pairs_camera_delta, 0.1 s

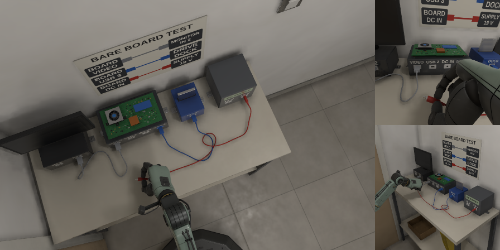R -164 201 1342, -52 16 84, 5 -98 21, 0, tips 23 42 129, 27 65 131, 8 54 76, -13 51 67. Camera 1418, 0 -26 -97

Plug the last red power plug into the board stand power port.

position x=+4 y=-23 z=-2 rotation rx=+0.5 ry=+2.9 rz=+11.1 grip=+1 thumb thumb_x=+2 thumb_y=+14 thumb_z=-7 index index_x=+0 index_y=-13 index_z=-9 middle middle_x=+0 middle_y=-1 middle_z=+0 ring ring_x=+0 ring_y=+0 ring_z=+0
